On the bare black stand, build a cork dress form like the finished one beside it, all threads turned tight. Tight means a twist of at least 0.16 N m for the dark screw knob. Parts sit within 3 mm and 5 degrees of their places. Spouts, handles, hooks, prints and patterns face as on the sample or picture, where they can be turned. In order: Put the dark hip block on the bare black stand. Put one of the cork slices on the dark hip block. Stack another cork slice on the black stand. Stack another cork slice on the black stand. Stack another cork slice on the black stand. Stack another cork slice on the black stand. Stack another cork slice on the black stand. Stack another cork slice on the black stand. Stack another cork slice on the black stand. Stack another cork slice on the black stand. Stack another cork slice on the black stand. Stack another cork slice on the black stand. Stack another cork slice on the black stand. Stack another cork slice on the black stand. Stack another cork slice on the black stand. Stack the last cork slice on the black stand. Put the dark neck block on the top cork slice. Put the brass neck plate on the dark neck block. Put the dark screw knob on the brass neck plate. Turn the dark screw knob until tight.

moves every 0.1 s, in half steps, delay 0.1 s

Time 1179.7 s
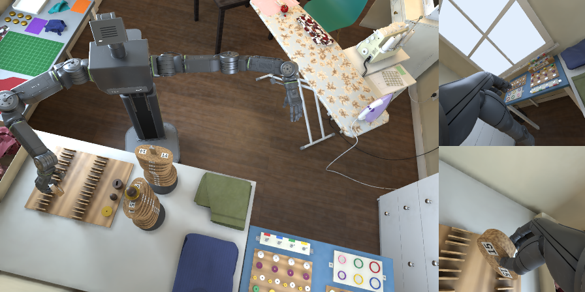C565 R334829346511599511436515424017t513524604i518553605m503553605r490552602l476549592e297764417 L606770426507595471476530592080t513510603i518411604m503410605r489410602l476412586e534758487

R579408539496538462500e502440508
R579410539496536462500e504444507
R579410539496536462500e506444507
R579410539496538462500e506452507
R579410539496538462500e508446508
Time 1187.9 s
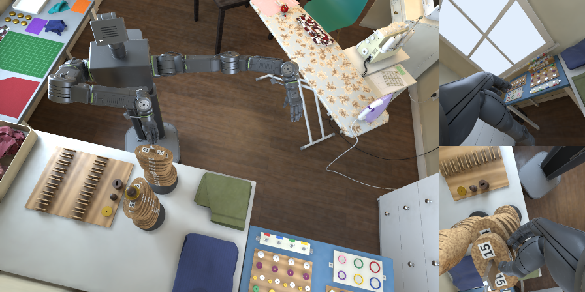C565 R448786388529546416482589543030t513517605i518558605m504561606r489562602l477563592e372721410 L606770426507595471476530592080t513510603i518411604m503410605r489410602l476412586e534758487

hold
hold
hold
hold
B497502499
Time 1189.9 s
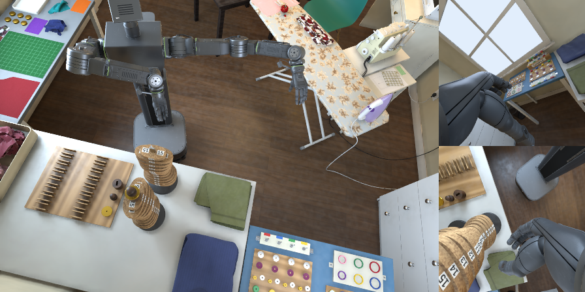C565 R455787420525548416484588545031t513518605i518561605m504561606r489562602l477563592e381721444 L615770451506595471480530593080t513510603i518411604m503410605r489410602l476412586e546758515

hold
hold
hold
hold
hold
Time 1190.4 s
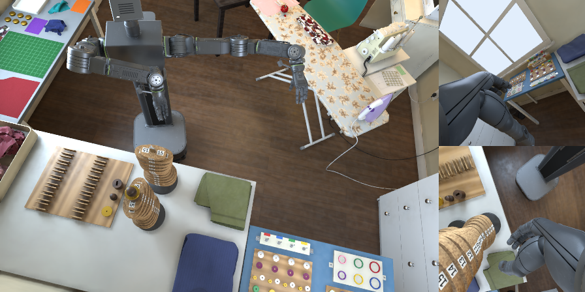C565 R455787421525548416483588545031t513518605i518561605m504561606r489562602l477563592e381721445 L615770451506595471480530593080t513510603i518411604m503410605r489410602l476412586e546758516

hold
hold
Rt500499500i500502500
Rt500492501i501509501m500506500r500495498l500498500
Rt500482501i501518501m500515501r501481487l503486496
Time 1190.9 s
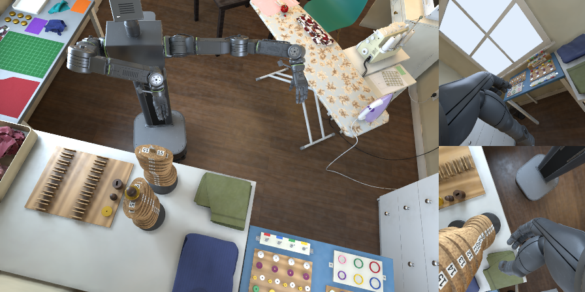C565 R455787421525547416483588545032t513517605i518562606m504561606r489561602l477563592e381721445 L616770452506595470480530593080t513510603i518411604m503410605r489410602l476412586e546758516

Rt500476499i502523499m501523500r502473470l506472481
Rt500480497m501522499r502481463l505473466
Ri501510498r501492472l503488467
Rt500495499l500498479
hold
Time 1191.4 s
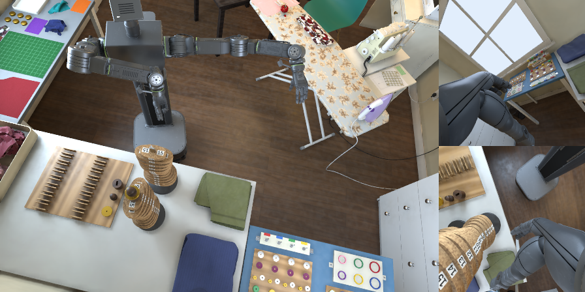C565 R455787421525547416483588545081t513491603i520588605m505588606r492534563l483532559e381721445 L616770452506595470480530593080t513510603i518411604m503410605r489410602l476412586e546758516

Rr500500496l500500496
Rt500502501i500499500
R494502500501498502500t500509501i500495501m500495500
R487506497501494504500t500506502i500495501r500500499
R473516491502488508500t500504501i500498500m500495500
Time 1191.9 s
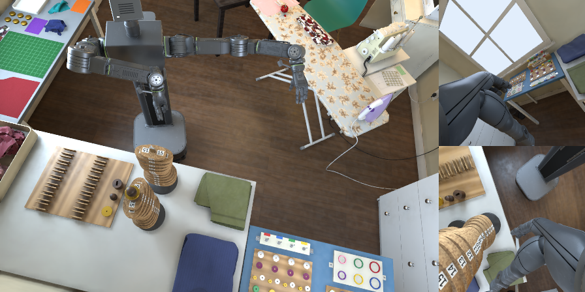C565 R455787421526548416483588545079t512494604i519583606m505587605r492533556l482533550e380721444 L616770452506595470480530593080t513510603i518411604m503410605r489410602l476412586e546758516

R458526482506480513500i500501499m500495500
R441538475507472519500t500502499i501503498m500495500
R428548466509466525500i501504498
R422554463510462528500t500502499i501504498
R419556462512460530500t500501500i500507498m500499500
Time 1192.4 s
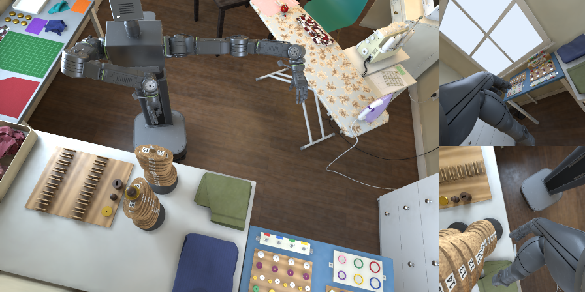C565 R446794417533554423466583544069t513498604i520579607m505580605r492533556l482533550e371725440 L615770452506595470480530593080t513510603i518411604m503410605r489410602l476412586e546758516

R421558461512458530500t500508501i500503499m500496500r500501498
R422560459512458530500t500500501i500505498m501500500r500500499
R426562456510458530500t500498500i500502499
R428566455510458530500i500502498m500502500
R429566453510458530500i500502498
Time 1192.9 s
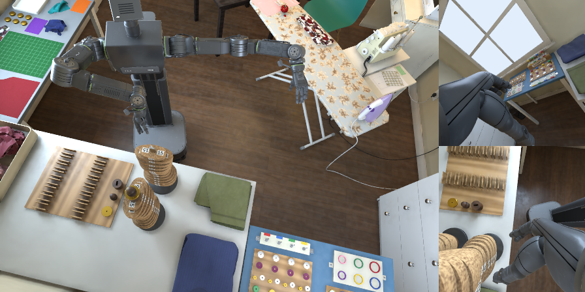C565 R433805409541566437441572537067t513500605i520580607m506579605r492534555l482533550e363731436 L615770452506595470480530593080t513510603i518411604m503410605r489410602l476412586e546758516

R431568452510458530500i500503498e479534485
R433566452510460530500i501503498
R434566454510460530500t500503500i501506498m500498500
R435568453512460530500t500512501i500502500m500494500r500501499l500500499
R437568451512458530500t501520500i500497500m500490499r500500497l500500498
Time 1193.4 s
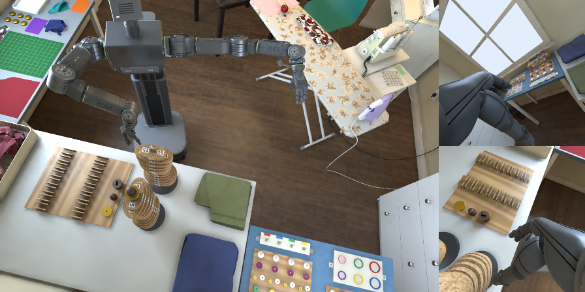C565 R419819400541579455419555521067t512499605i520579607m505579605r492533555l482533550e358738433 L615770452506595470480530593080t513510603i518411604m503410605r489410602l476412586e546758516

R441570450512458530500t501520499i499493501m500491499l501500498
R444572447510458530500t500489499i500502498m500506500r500500502l500500501
R450574447510458528500r500500502
R454576444510458528500i501504498
R456576444510458530500r500500501
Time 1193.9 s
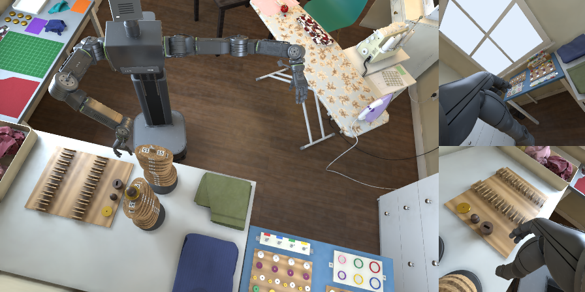C565 R408834390535590473407536499060t513505605i519579606m505577605r492534555l482533549e357747429 L615770452506595470480530593080t513510603i518411604m503410605r489410602l476412586e546758516

R458576443510458530500
R460576445510458530500
R460576445508458529500e525574491
R462576444508458529500e521588492
R459576443508458529500e518596497
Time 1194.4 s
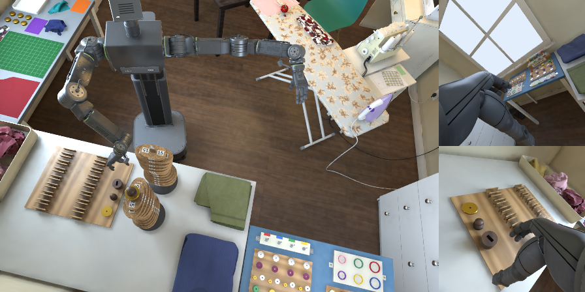C565 R400850379521597489405517474068t513499605i520580605m505579605r492534556l482533550e363760427 L616770452506595470480530593080t513510603i518411604m503410605r489410602l476412586e546758516

R462572446510460528500e519602501
R464568452509462526500e521592507
R471556460506470521500e519580509
R478540473504478515500e517556510
R486524485e512538507
